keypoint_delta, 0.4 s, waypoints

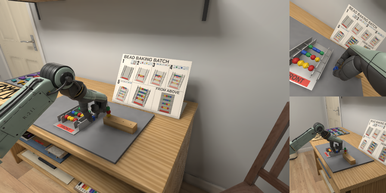R -219 371 544, -7 100 5, 52 -1 85, 1, tips 19 42 149, 21 71 150, 8 53 80, -14 49 72. Base. Camera 1208, 0 45 89, 100 -1 0

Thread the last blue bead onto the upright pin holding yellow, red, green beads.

R540417495503499502497500495t501507498i501493499m500500499r500500499 B500500500
